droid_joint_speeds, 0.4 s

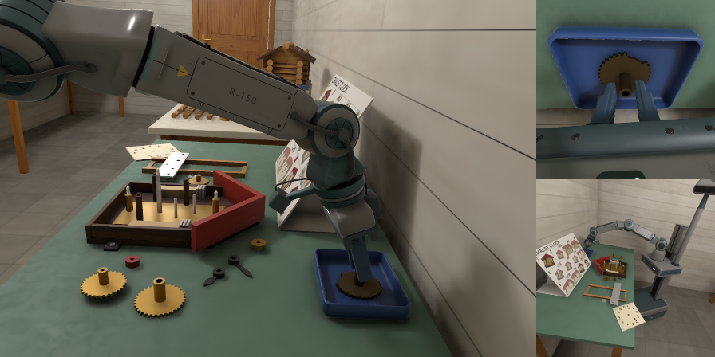R joints 35 67 35 52 -40 50 14, 775 -273 860, 33 -10 -94, 31 95 1, 23. Torso joints 497. Base. Camera 414 -680 1186, 41 84 -35, 91 -42 5

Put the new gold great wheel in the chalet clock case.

[0.00, -0.02, 0.00, -0.01, 0.01, 0.02, -0.01, 0.73, 0.000, 0.000, 0.000, 0.000]
